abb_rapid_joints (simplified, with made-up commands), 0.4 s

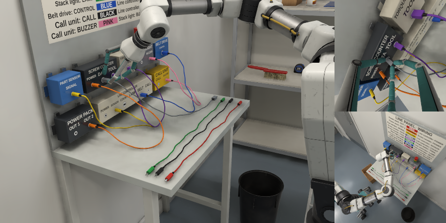R joints 116 29 -99 85 -113 63 60, 793 -45 211, 72 6 -69, -69 -4 -72, 23, tips 0 -23 200, 10 12 199, -8 13 198. Torso joints 248. Base. Camera -56 759 584, 54 -73 -41, -81 -58 -4
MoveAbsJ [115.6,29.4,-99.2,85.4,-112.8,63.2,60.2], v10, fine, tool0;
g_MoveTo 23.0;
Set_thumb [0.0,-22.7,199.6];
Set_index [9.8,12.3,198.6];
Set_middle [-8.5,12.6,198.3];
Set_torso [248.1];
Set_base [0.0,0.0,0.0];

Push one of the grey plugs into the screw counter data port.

MoveAbsJ [115.9,30.5,-99.9,89.1,-115.0,63.3,63.5], v40, fine, tool0;
g_MoveTo 10.5;
Set_thumb [0.0,-14.2,197.6];
Set_index [6.5,4.3,196.4];
Set_middle [-6.6,3.6,196.6];
Set_base [0.2,0.0,0.0];
